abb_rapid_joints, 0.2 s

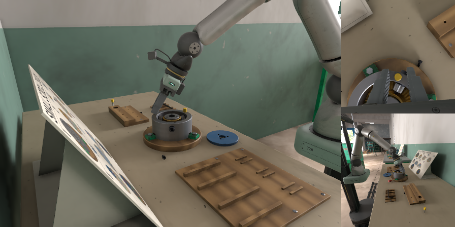R joints 40 26 16 102 -19 24 17, 584 -292 97, 43 -24 -87, -49 -87 0, 26. Torso joints 451. Camera 905 367 348, -47 -82 -35, -86 50 -2
MoveAbsJ [40.1,26.0,15.6,101.7,-18.9,24.4,16.8], vmax, fine, tool0;
g_MoveTo 25.6;
Set_torso [450.7];

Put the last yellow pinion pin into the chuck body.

MoveAbsJ [41.8,25.1,16.3,99.9,-17.6,26.1,15.3], vmax, fine, tool0;
